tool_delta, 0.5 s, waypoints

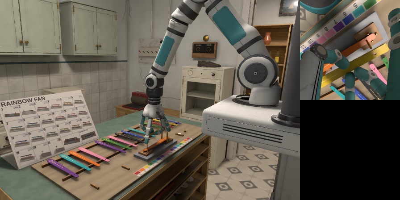R 24 373 949, 0 100 0, -81 0 58, 14, tips 0 -16 132, 95 -31 143, 9 12 132, -9 12 132, -94 -31 143. Base. Camera 480, 0 21 98, 100 -2 0

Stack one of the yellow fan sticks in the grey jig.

R500503512500500499486t500503498i500500500m500497499r500497499l501500500 B501499501
